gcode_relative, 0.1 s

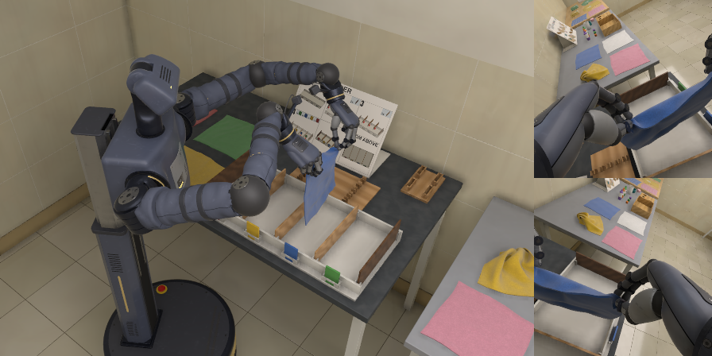R 504 26 342, 15 23 -96, 85 -52 0, 0, tips 14 43 122, 23 58 126, 6 59 125, -10 43 56, -22 41 51. L 591 172 327, -14 -24 -96, -85 53 0, 0, tips 17 -42 123, 24 -56 125, 6 -54 123, -10 -43 56, -22 -42 51. Base. Camera 464 -1163 1336, -6 75 -66, 100 9 2

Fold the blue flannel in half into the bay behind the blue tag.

T1 G91 G1 X0.0 Y0.0 Z0.0 A0.0 B0.0 C0.0 S0.0
